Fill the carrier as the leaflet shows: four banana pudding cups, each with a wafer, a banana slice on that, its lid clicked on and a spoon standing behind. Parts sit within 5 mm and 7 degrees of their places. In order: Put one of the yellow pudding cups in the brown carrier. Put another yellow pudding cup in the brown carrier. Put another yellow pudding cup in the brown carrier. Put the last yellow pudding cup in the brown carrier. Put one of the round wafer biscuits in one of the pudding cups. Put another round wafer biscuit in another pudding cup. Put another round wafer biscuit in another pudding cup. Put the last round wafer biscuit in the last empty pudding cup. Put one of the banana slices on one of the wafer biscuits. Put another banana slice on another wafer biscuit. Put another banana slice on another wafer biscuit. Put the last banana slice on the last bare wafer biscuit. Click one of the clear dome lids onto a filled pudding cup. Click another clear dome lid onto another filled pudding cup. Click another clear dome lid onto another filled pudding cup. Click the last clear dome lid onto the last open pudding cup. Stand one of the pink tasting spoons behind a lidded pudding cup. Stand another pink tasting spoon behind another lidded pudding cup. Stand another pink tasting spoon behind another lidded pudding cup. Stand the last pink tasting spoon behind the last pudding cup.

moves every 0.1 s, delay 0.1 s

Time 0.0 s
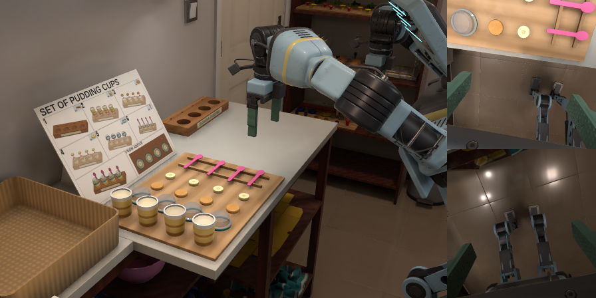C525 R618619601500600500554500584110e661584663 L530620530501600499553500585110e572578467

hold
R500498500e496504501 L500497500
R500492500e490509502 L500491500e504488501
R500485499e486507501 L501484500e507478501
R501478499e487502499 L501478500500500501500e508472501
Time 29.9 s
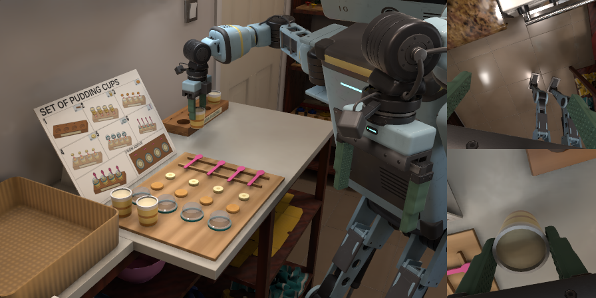C525 R482651634500600500548500588053e555584662 L555589390501600500449500586110e629540408

R504499553e514501503
R504500552e511500502
R504499552501500499500e507499501
R504499552e503499500
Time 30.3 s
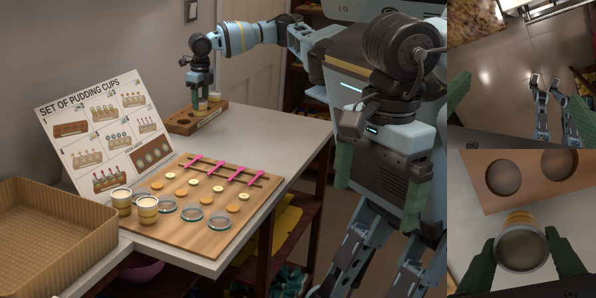C525 R483651657500600500548500588053e560585663 L555589390501600500449500586110e629540408

R504499553e500501500
R504499552e497503500
R503499549
R503500544
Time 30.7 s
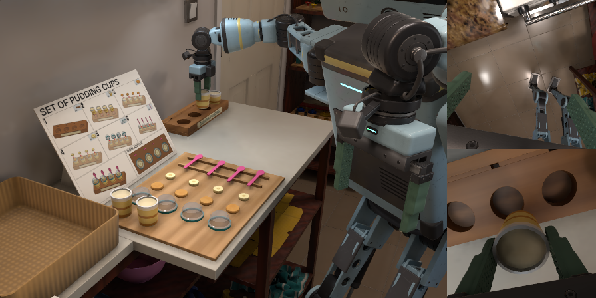C525 R484651680500600500548500588053e558585663 L555589390501600500449500586110e629540408

R502500532
R501499519
R500499508
R500500503500500500500
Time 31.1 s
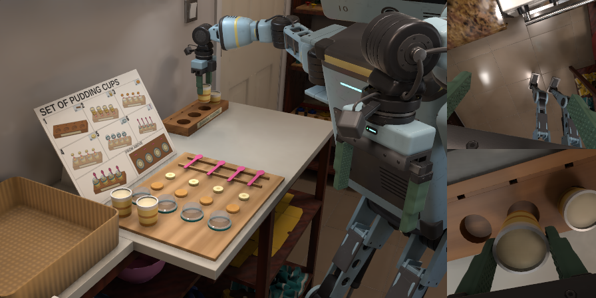C525 R485651692500600500548500588053e556586662 L555589390501600500449500586110e629540408

R500500500
hold
hold
R501504499
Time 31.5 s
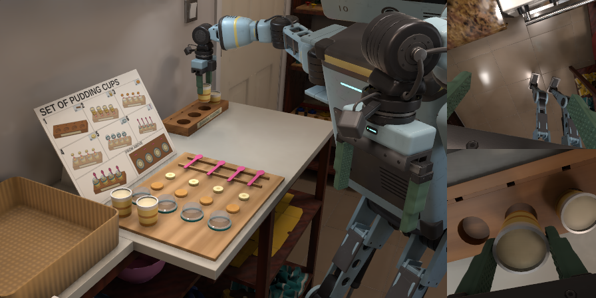C525 R485651692500600500548500588053e555586662 L555589390501600500449500586110e629540408

R501509499
R501515499
R500518499
R500518500
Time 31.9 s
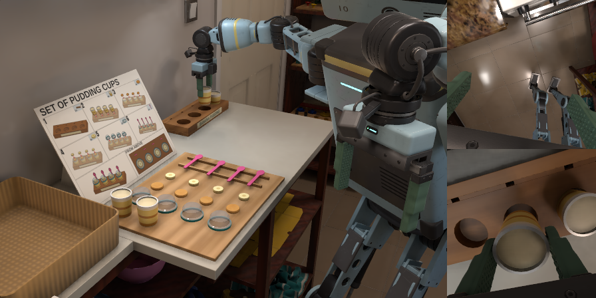C525 R485655692500600500548499588053e555587662 L555589390501600500449500586110e629540408

R500516500
R500514500
R500510500
R500505500
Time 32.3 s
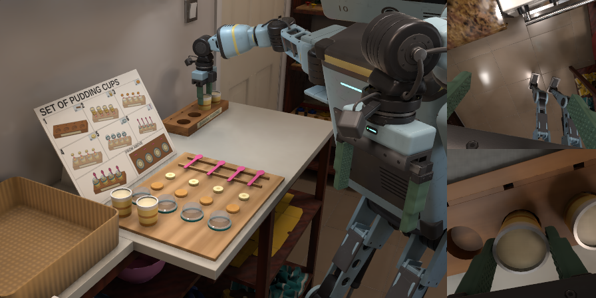C525 R485663692500600500548500588053e554589662 L555589390501600500449500586110e629540408

hold
hold
hold
R501500500500500500510
hold
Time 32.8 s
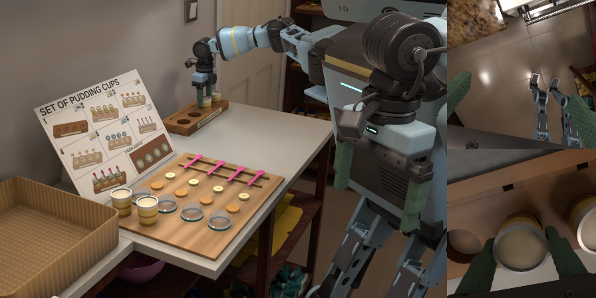C525 R485664692500600500548500588053e554589662 L555589390501600500449500586110e629540408

hold
hold
R500496500
R499490500
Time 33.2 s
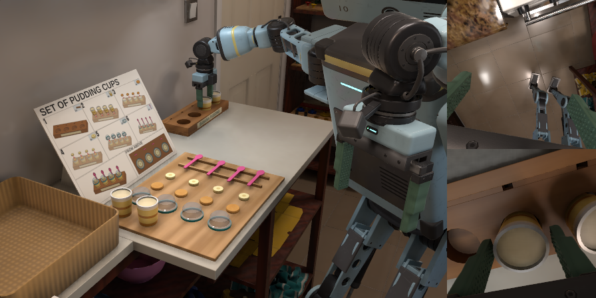C525 R485664692500600500548500588063e554589662 L555589390501600500449500586110e629540408

R499481498500500500506
R499471494
R498472483
R495483468e511497501
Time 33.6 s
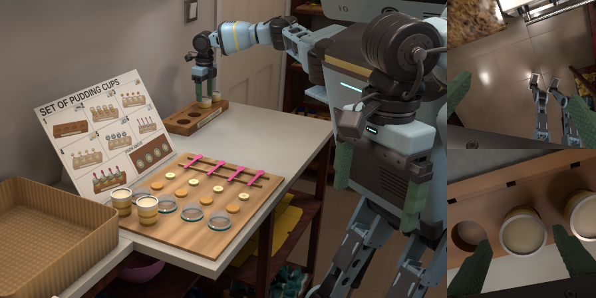C525 R485655691500600500548500588069e556586662 L555589390501600500449500586110e629540408

R492493455
R491498449
R492500447
R491501446
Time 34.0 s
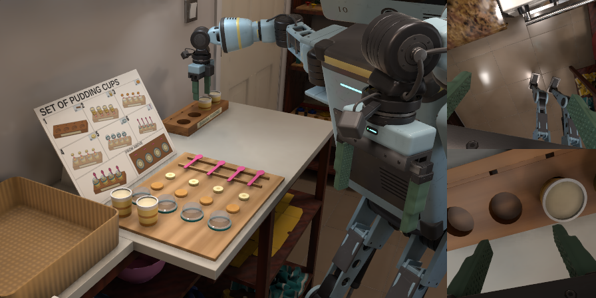C525 R483651673500600501548499588069e559585663 L555589390501600500449500586110e629540408

R491501446
R491500447e488503498
R491500447e487507498
R491500447
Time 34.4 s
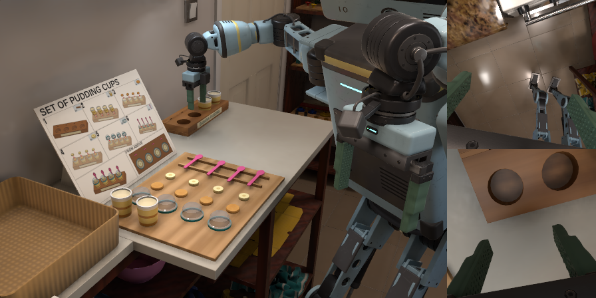C525 R479650647501600501548499588069e553586662 L555589390501600500449500586110e629540408

R492501447
R492501446
R491500446500500501500
R491500447
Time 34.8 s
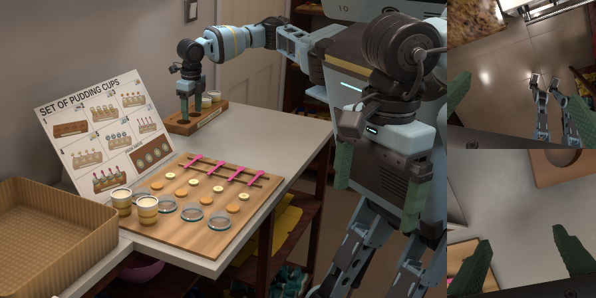C525 R477650626501600501548499588069e546587659 L555589390501600500449500586110e629540408

R491500447
R492501447
R491501447499500500500
R491500446
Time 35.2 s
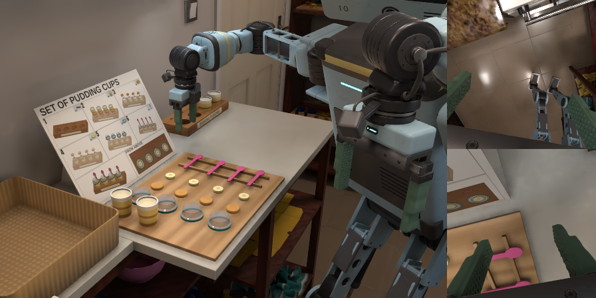C525 R474650603500600501548499588069e532590653 L555589390501600500449500586110e629540408

R491500447
R492500447
R492500447
R491500446e467507464
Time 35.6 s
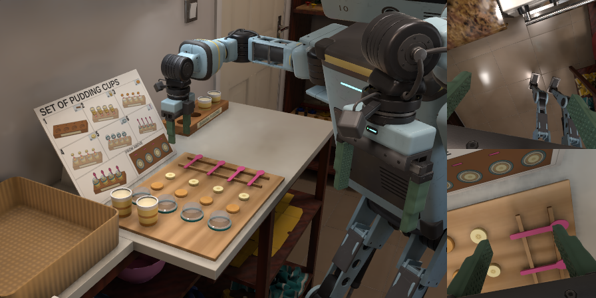C525 R471650579501600501548499588069e517595641 L555589390501600500449500586110e629540408

R491500446e469504462
R491500447e472504460
R492500447e475505459
R492500447e477505456
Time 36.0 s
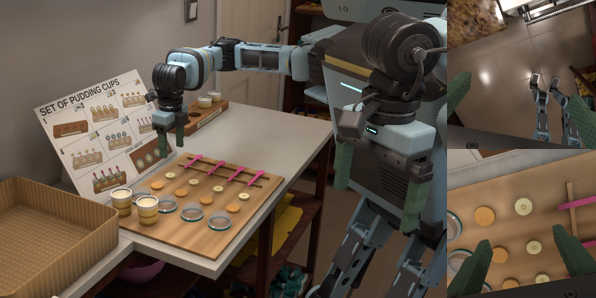C525 R468650556501600501548499588069e504598624 L555589390501600500449500586110e629540408

R492501447e480504454
R491500447
R491500447
R492501447
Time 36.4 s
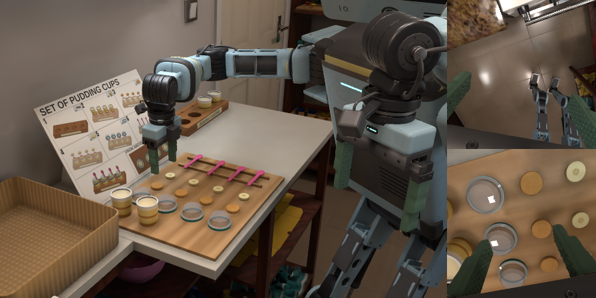C525 R465650532501600501548499588069e495599603 L555589390501600500449500586110e629540408

R492500448
R492500451
R494500461
R496500474
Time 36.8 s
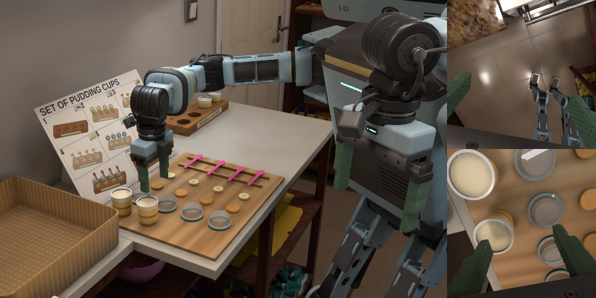C525 R462650507501600501548499588069e493600576 L555589390501600500449500586110e629540408

R497500486
hold
hold
hold
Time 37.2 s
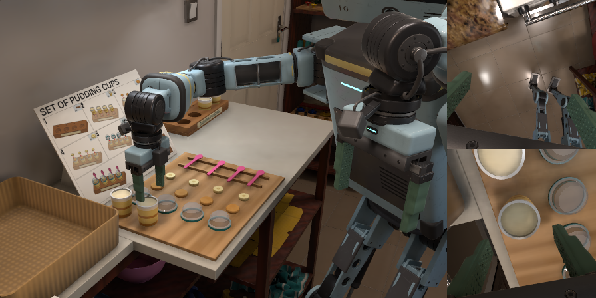C525 R461650502501600501548499588069e493600572 L555589390501600500449500586110e629540408

hold
R497506502
R494513504e500502502
R494521504
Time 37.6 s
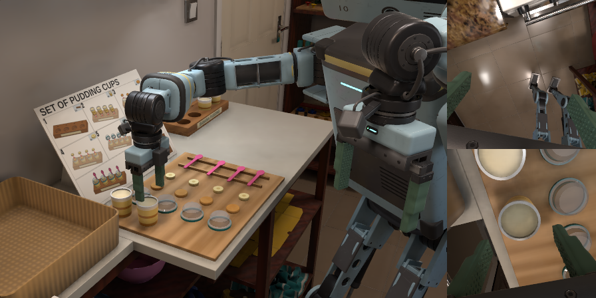C525 R460652502500600501548499588069e493601572 L555589390501600500449500586110e629540408

R496526503
R498525501
R500518500
R501509500
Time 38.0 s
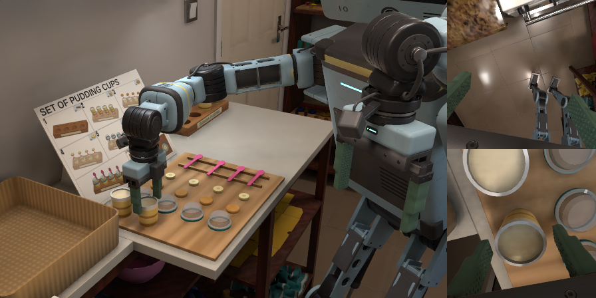C525 R458661503500600501548499588069e493604572 L555589390501600500449500586110e629540408

hold
hold
R500500500500500500480
hold
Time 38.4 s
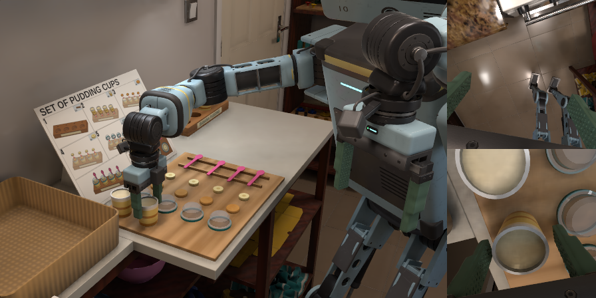C525 R458663503500600500548499588069e494606572 L555589390501600500449500586110e629540408

hold
R500500500
hold
R500500500500500500494
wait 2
R500493500
R500484501
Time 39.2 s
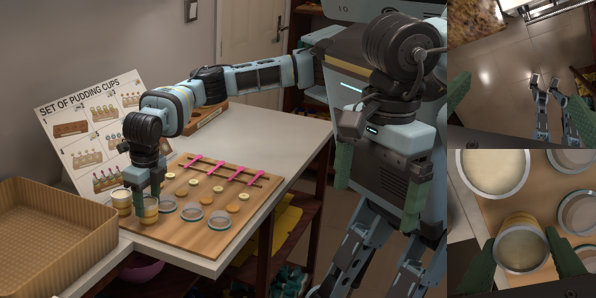C525 R458663503500600501548499588054e494606572 L555589390501600500449500586110e629540408

R501474505
R504470511
R508477524e498488529
R512487536
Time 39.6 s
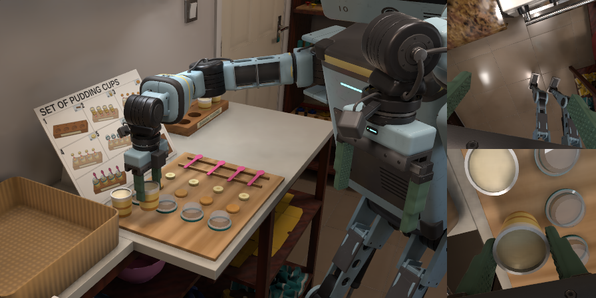C525 R460652509500600500548500588054e492600579 L555589390501600500449500586110e629540408

R514495546
R516498551
R516500554
R515500554
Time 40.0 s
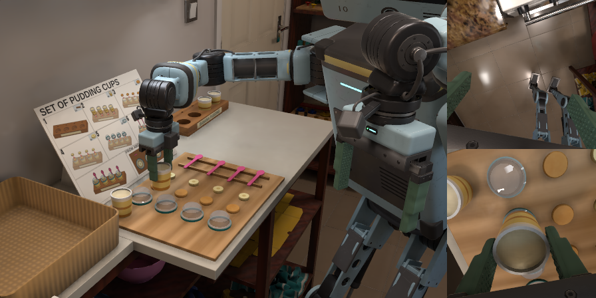C525 R465650527500600500548500588054e494600596 L555589390501600500449500586110e629540408

R514500555
R513500555e523493551
R513500555e526491548
R512499555
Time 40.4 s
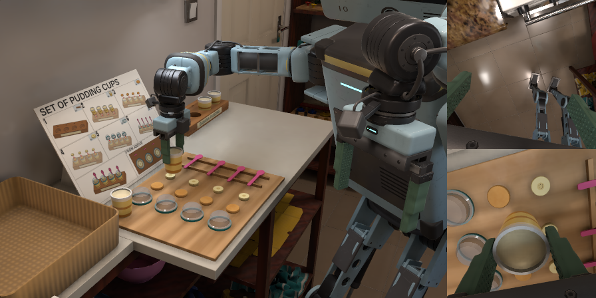C525 R471650554500600500548500588054e504598624 L555589390501600500449500586110e629540408

R511500555
R511500555
R510500555
R508499555
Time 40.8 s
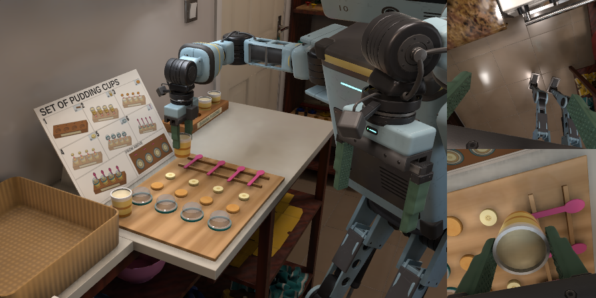C525 R475651579500600500548500588054e519594643 L555589390501600500449500586110e629540408

R508499555
R507499555
R506500555
R505500555e535493518
